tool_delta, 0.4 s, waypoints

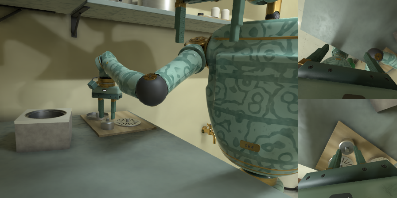R -159 233 857, 0 100 1, -97 0 25, 38. L 112 -48 462, 0 100 0, -74 0 67, 110. Camera 1116, 1 18 98, 100 -4 0

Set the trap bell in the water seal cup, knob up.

R501499507500500499500 L500500500
